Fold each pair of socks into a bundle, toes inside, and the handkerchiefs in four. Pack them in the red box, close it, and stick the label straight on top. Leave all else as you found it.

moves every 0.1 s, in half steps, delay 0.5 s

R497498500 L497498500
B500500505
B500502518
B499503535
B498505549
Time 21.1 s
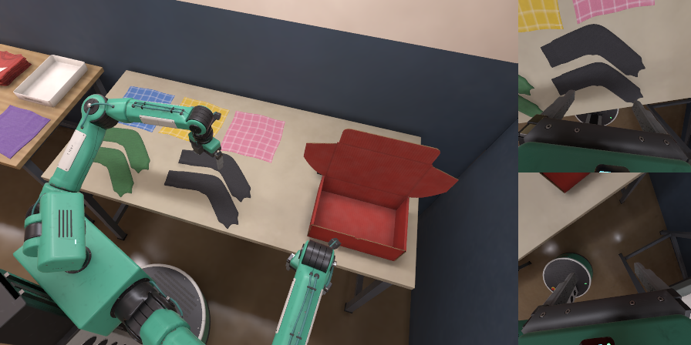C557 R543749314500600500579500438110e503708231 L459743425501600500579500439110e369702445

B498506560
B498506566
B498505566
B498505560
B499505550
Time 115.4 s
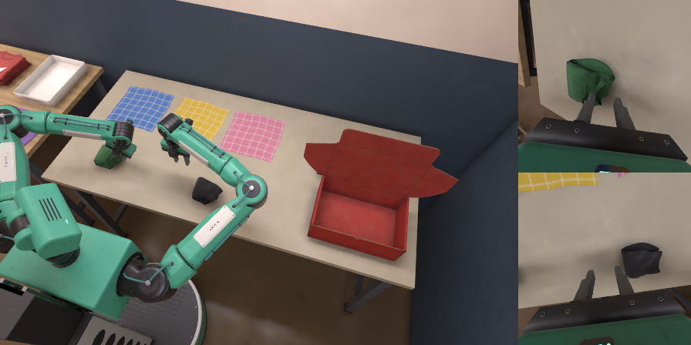C557 R430765436500600500595500470038e501724376 L353783456460591512587541473036e286711438

L471452522491500474500
L470454523492500476500
L481470514495500484500
hold
hold
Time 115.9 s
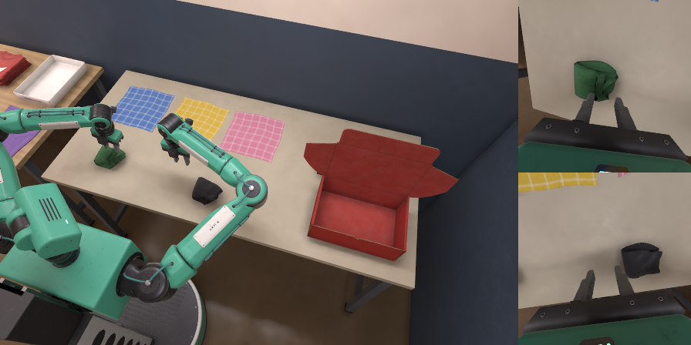C557 R430765436500600500595500470038e501724376 L349771459484599506594517471039e268711432

L502498496
hold
hold
hold
hold
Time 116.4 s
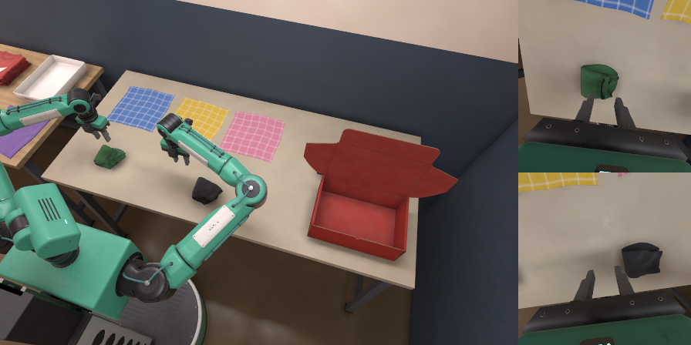C557 R430765436500600500595500469038e501724376 L343762464501600500595499470039e258715427

hold
B503502500
B510507500
B521515500
L498502504 B532523500
B541529500
B547533501
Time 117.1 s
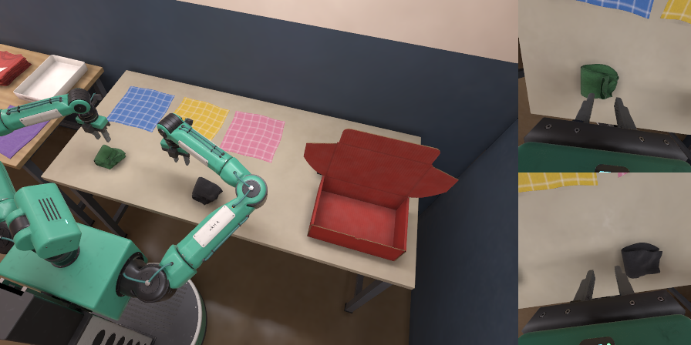C557 R430765436500600500595500470038e501724377 L343762463501600500595499470039e258715427

B550535501
B550535500
B547533500
B542530500
B535525500
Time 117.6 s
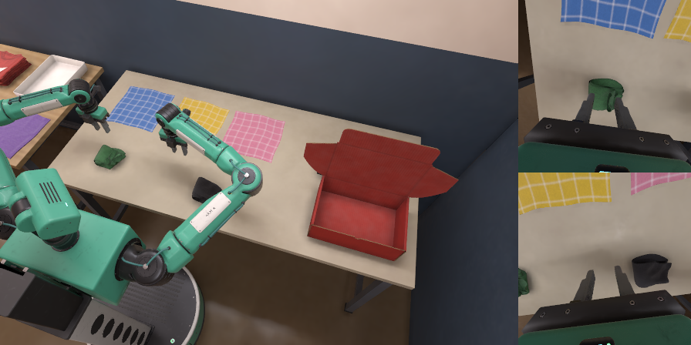C557 R425765451500600500595500469038e496724392 L339762479500600500595500470039e253715443

B525518500
B514510500
hold
hold
hold
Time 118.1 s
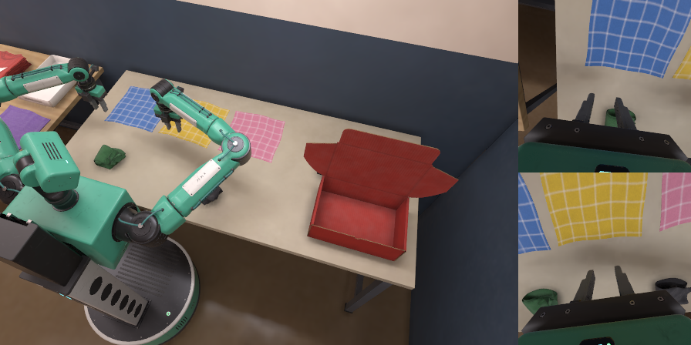C557 R415765481500600500595500470038e486724422 L329762509501600500595499470039e243715472

hold
hold
hold
hold
R490504513500484500500 L502504509500516500500
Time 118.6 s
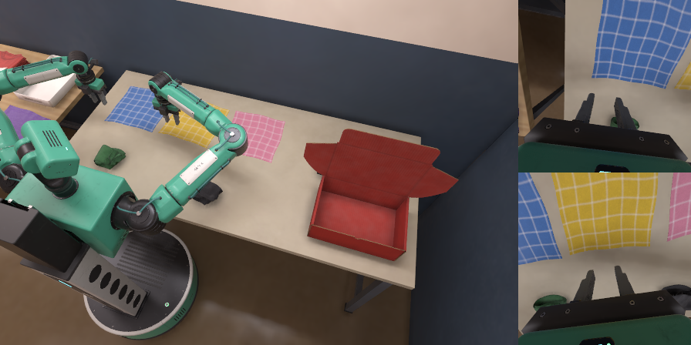C557 R413765489500600500595500470038e484724430 L326761516501600500595499470039e240714480

R480510530500468500500 L505512524500532500500
R474514539500462500500 L506518531500538500500
R476512538501462502500 L504516529500538500500
R476512535501462502500 L504514525502538499500
R476512535502462499500 L505514524502538499500e517508512
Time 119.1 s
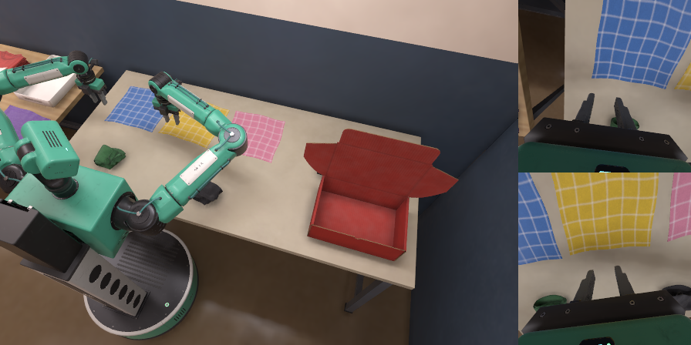C557 R413765489500600500595500470038e483724430 L326762517501600500595499470039e241715480

R475512536502462499500 L505514526500536500500e520506513
R475512536501462502500 L506514528500536500500e518512514
R478512537501464502500 L506516528500538500500e518512514
R478512537503464500500 L505514526502538499500
R476512535502462499500 L505514526503538500500
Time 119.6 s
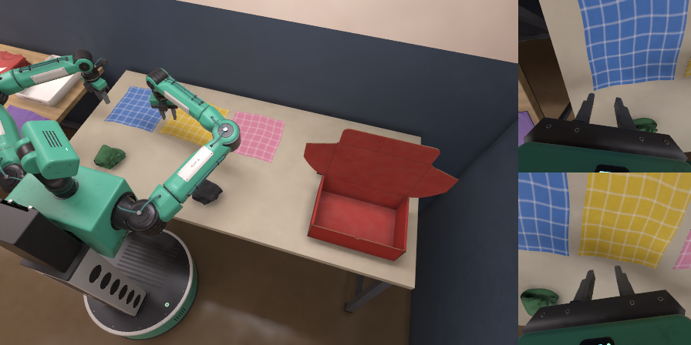C557 R407769499499600500600501503038e476727438 L327766524501600500580499440039e243718484

R475512536500462500500 L505514526501536502500
R475512536501462502500e461508524 L506514525500536500500
R476512535503464500500e463502520 L508514527502538499497
R476512535503464500500 L506512528502538499500
R476512535502462499500 L505514526500538500500
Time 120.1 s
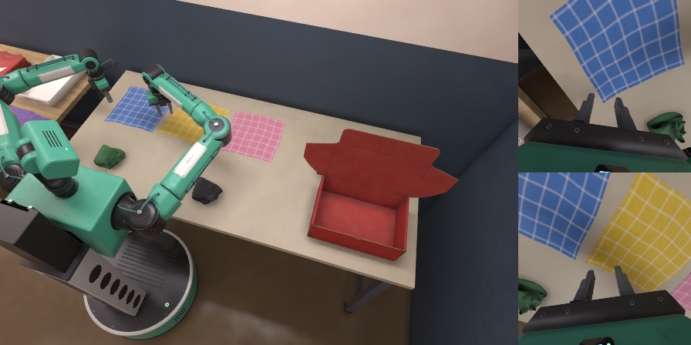C557 R400772510500600500593500537038e467730446 L328771532501600499554499416039e247721487

R478514537500462500500 L505516526500538500500
R478512537501462502500 L508514527502536499500e524506512
R476512535503462500500 L508514527503536500500
R476512535503462500497 L505512526501538502500
R476512535501464502500 L505514526500538500500
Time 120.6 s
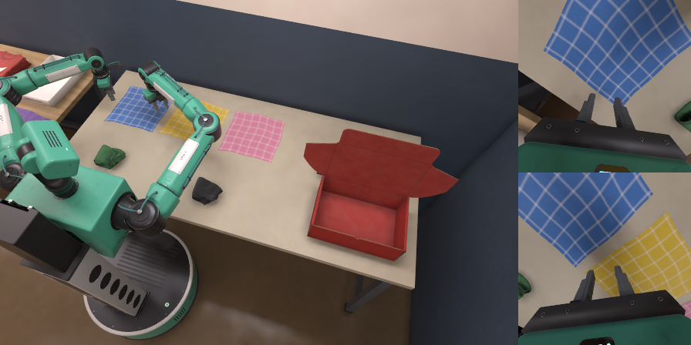C557 R393776520500600500574500567038e456731452 L330775540500600500522500402036e252724490

R480512533501466502500 L505514524502534499500
R487506520502478499500 L504508515502522499500
hold
hold
R502498496
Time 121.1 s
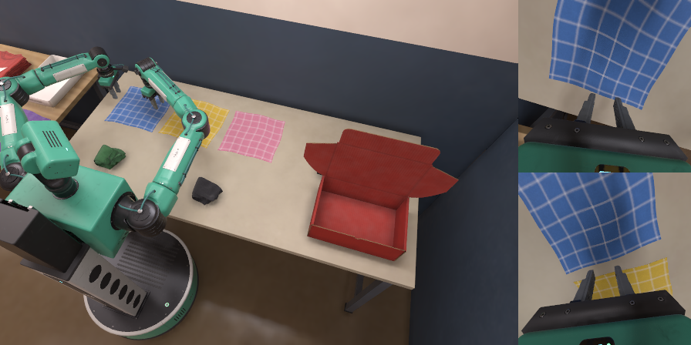C557 R387780531500600500545500589035e444734458 L331780548500600500486500401036e257726492

hold
hold
L500498497
hold
L503498498
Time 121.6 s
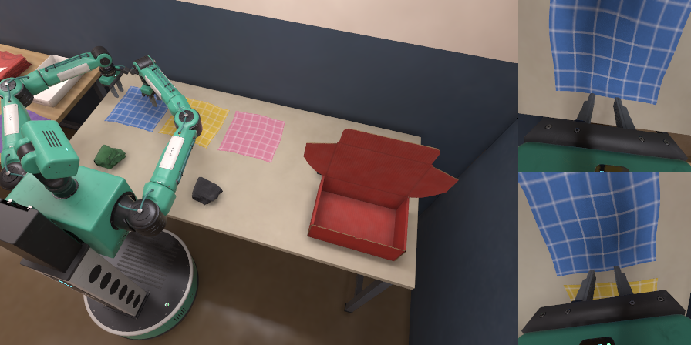C557 R384782535500600500530500595035e437736460 L331782552500600500470500405036e259728493

hold
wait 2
R507526492 L496522491
R514554489500498500500e520526497 L494548485500498500500e492518499
R517558490 L493552488
R511542492501498502500 L496540491500498500500
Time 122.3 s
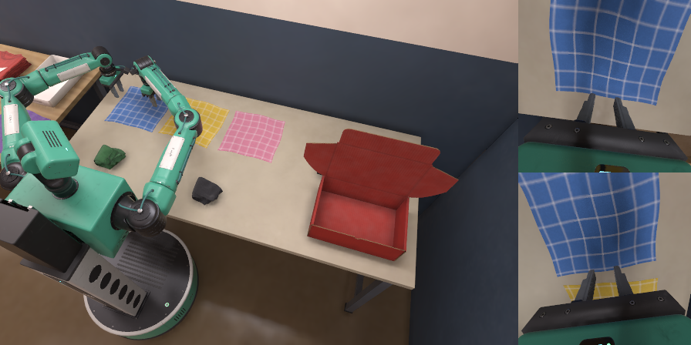C557 R384782536500600500530500595035e438736460 L332782552500600500470500405036e259728494

R505530494 L497528492
R505520496 L501522494
R502514496 L500512497
R500510497 L500508497
hold
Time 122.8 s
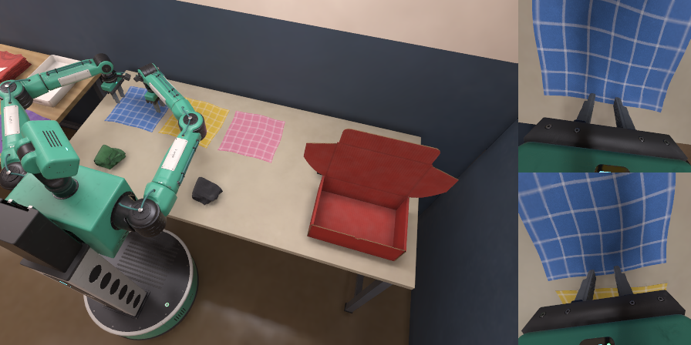C557 R386792534500600500529500596035e441739459 L330791550500600500471500404036e257731493

hold
hold
R500504497 L502504499
R500506497 L502506499
hold
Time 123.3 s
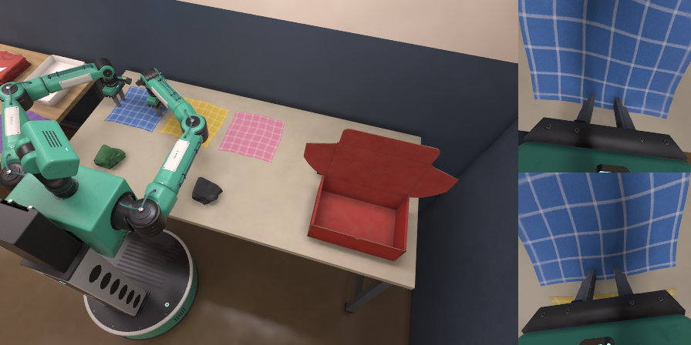C557 R386796534500600501529500596035e443743459 L330795550500600500471500404036e256734493

hold
hold
R500504497498500501496 L500504497498500501496
hold
hold
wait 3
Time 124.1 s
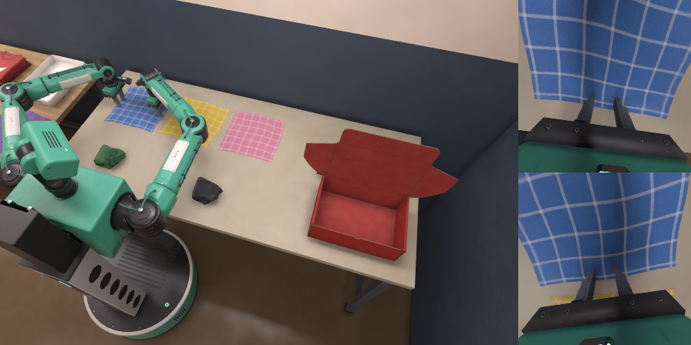C557 R386796534500600501529499596035e442743459 L330796550500600501471501404035e256734493

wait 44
R500504497500500500495 L500504497500500500495
hold
hold
hold
R500504497498498501496 L502504499498500501495
hold
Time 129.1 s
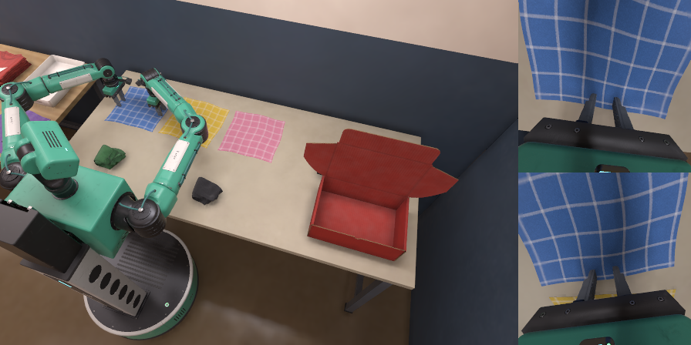C557 R386796534500600501529499596031e443743459 L330796550500600500471500404032e256734493

R500504497500500500497 L500504497
hold
hold
R500504497498500501497 L500504497500500500495
hold
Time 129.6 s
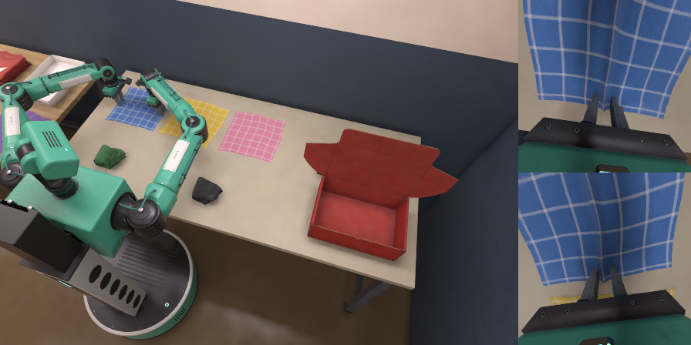C557 R386796534500600501528499596022e443743459 L330796550500600501472501404022e256734493

hold
R500504497500500500495 L500504497498500501495
hold
hold
R502504499498500501497 L500504497500500500497
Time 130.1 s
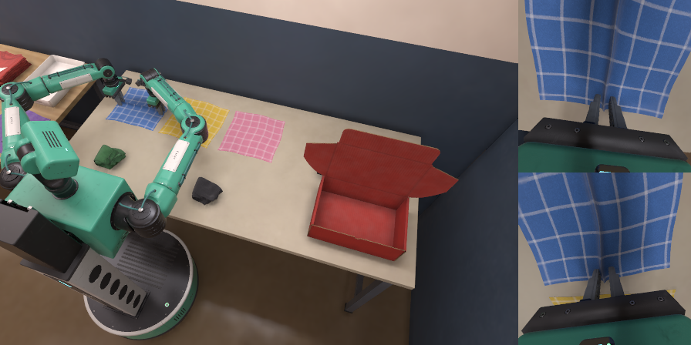C557 R386796534500600501528499596016e443743459 L330796550500600501472501404017e256734493

hold
hold
hold
hold
hold
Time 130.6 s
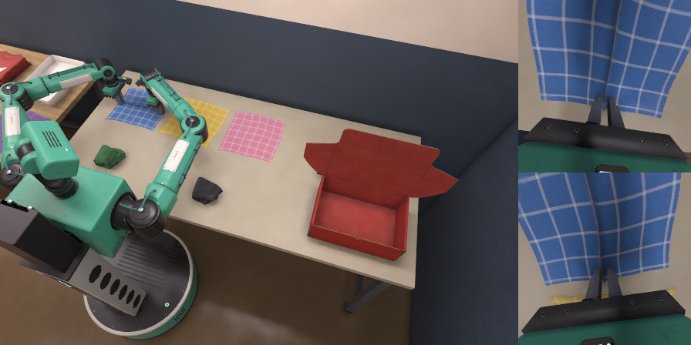C557 R386796534500600501528499596011e442743459 L330796550500600501472500404012e256734493

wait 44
R500504497500500500495 L500504497498500501495
hold
hold
hold
hold
hold
hold
hold
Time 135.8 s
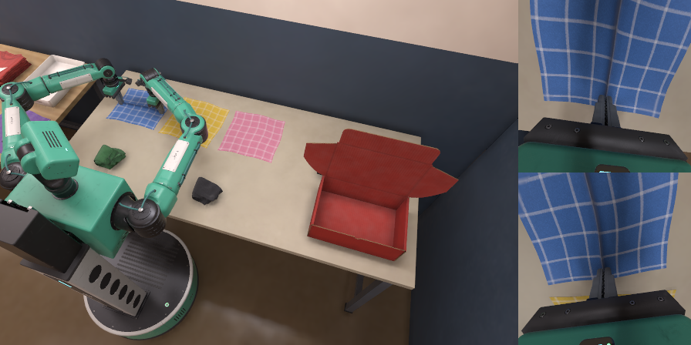C557 R386796534500600500528500596002e442743459 L330796550500600500472500404002e256734493

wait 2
R502484499 L500484497
R503464498 L500464497
R502450496 L502448499500498500500e507478500
R501448494500498500500 L500446497e506474498
R502446496 L500448497
R500448497 L502450499
R502448499e490470497 L502448499
R502448499 L502446499
R502446496 L500446497
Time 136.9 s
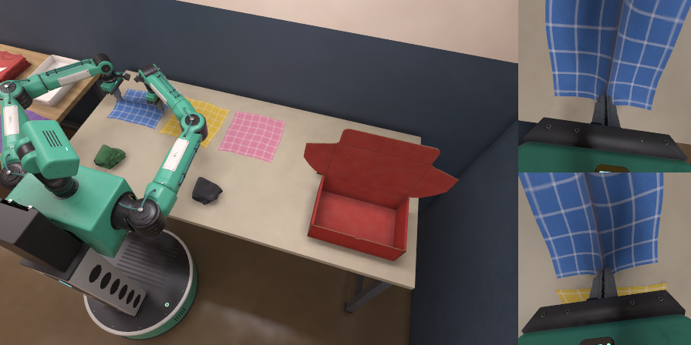C557 R386789534500600500528500596002e442740459 L330788550500600500472500404002e256731493

R501448494 L500446497e509478498
R500450497 L502448499e512476499
R498452494500502500500 L500452500500502500500e512480499
R486458478500514500500 L498458507500514500500
R474464462500528500500 L494464515500528500500
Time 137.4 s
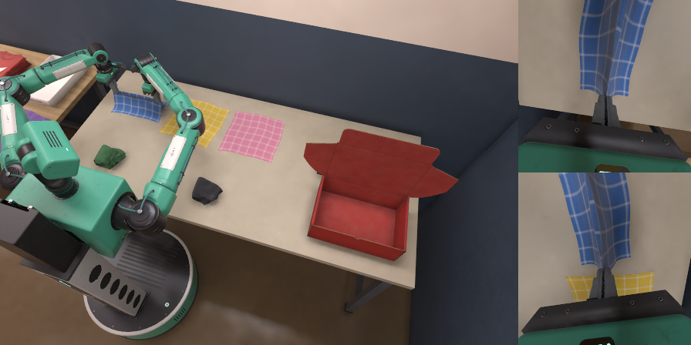C557 R386775534500600500528500596002e441732458 L330775550500600500472500404002e257726492

R467478452499534498500 L492478519500534500500
R462490453499536498500 L493492518501534502500
R459498456500536500500 L495498516503536500500
R458500457498534501500e497496500 L498498517502536499500
R456498455498534501500e491492502 L501498514500534500500
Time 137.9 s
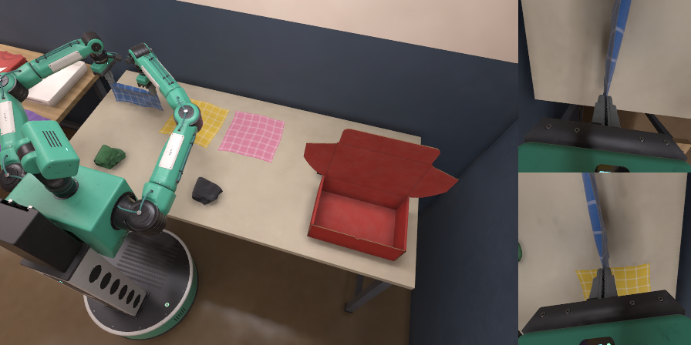C557 R384763531500600500535500594002e439726458 L330762551500600500465500406002e259720492

R455498456500536500500e487494502 L501498512500534500500
R454500459500536500500e482494503 L503498510502536499500
R451498462498534501500e478498507 L503498510503536500500
R451496464497534500500e472494506 L504498509501534502500
R449498466499536498500e469494506 L508498507500534500500
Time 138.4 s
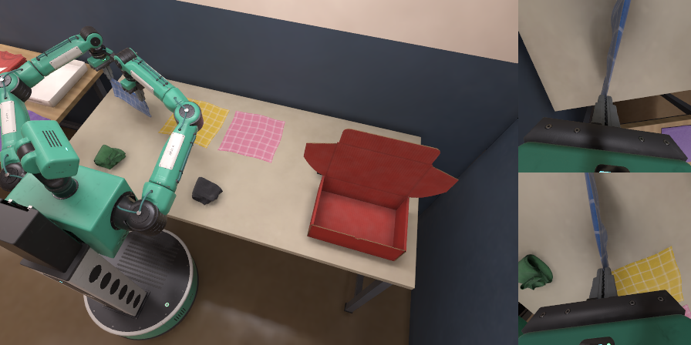C557 R373761519500600500563500577002e440724457 L328760556500600500437500423002e261721493

R448498467500536500500 L508498504500534500500
R446498468498534501500 L508496501503534500500
R444498469497534500500 L510498500503536500500e512498503
R444498472499536498500 L509498498501536502500
R442498476500536500500 L510496497500534500500
